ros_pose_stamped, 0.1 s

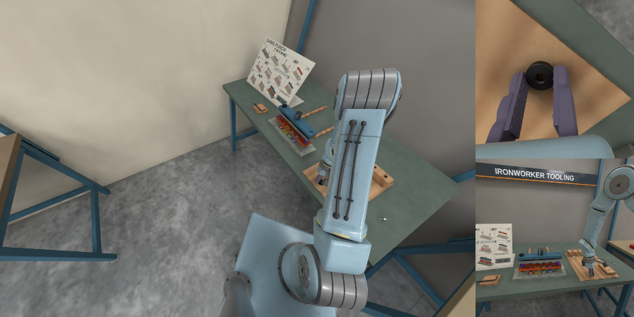R 443 -32 14, -26 -4 -97, -16 99 0, 26. Camera 5 210 699, 51 20 -84, 36 -93 0
pose: {position: {x: 0.4428, y: -0.0323, z: 0.0145}, orientation: {x: 0.079, y: -0.988, z: 0.010, w: 0.130}}
gripper: {position: 0.0264}

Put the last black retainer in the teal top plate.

pose: {position: {x: 0.4447, y: -0.0313, z: 0.0336}, orientation: {x: 0.078, y: -0.988, z: 0.011, w: 0.130}}
gripper: {position: 0.0005}
